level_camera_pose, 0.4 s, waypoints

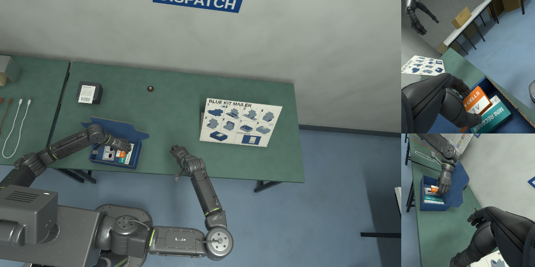R 26 1138 309, -2 100 3, -56 -4 83, 75, tips 13 -5 104, 18 83 105, 3 83 105, -10 84 102, -23 81 90. L -260 1298 386, -1 100 -1, -99 -1 14, 40, tips 13 -10 105, 17 -63 105, 4 -63 105, -11 -62 102, -23 -59 92. Base. Camera 2227, 11 93 36, 99 -12 0
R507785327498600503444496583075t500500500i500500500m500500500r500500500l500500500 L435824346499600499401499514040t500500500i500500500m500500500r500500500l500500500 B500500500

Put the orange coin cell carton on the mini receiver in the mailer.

R506785327498600503444496583075m500499500l499503499 L437837349500600500401500511026t501476495i499513497m500508498r501503499 B499500501
